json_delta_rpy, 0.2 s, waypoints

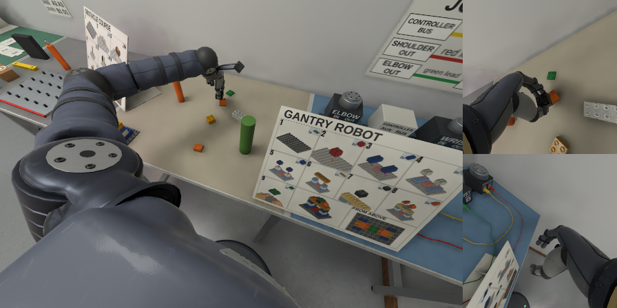R 485 -256 328, -2 -1 -100, 20 -98 1, 46, tips 15 16 124, 23 77 125, 6 77 126, -10 40 66, -22 39 60. L 581 464 76, 0 0 -100, -85 -53 0, 25, tips 15 -26 125, 25 -66 126, 6 -66 125, -10 -42 56, -22 -41 51. Base. Head 37 56. Camera 107 44 556, 44 33 -83, 60 -80 0

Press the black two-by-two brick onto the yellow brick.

{"right": {"position": {"x": 0.1, "y": -1.8, "z": -0.5}, "rotation": {"roll": 0.1, "pitch": 0.0, "yaw": 0.0}, "thumb": {"thumb_x": 0.1, "thumb_y": -0.4, "thumb_z": 0.0}, "middle": {"middle_x": 0.0, "middle_y": 0.1, "middle_z": 0.0}, "ring": {"ring_x": -0.1, "ring_y": 0.7, "ring_z": -0.7}, "little": {"little_x": 0.2, "little_y": 0.0, "little_z": 0.0}}, "left": {"position": {"x": 0.5, "y": -2.0, "z": 0.8}, "rotation": {"roll": 0.1, "pitch": 0.0, "yaw": 0.0}, "grip": 0.11, "thumb": {"thumb_x": 4.5, "thumb_y": -37.3, "thumb_z": -15.8}, "index": {"index_x": -3.7, "index_y": 20.6, "index_z": -7.9}, "middle": {"middle_x": -0.5, "middle_y": 17.4, "middle_z": -7.2}, "ring": {"ring_x": -0.1, "ring_y": -0.2, "ring_z": -0.2}, "little": {"little_x": 0.3, "little_y": 0.0, "little_z": -0.1}}, "base": {"forward": 0.0, "left": 0.0, "turn_left": 1.1}, "head": {"pan": -0.1, "tilt": 0.0}}
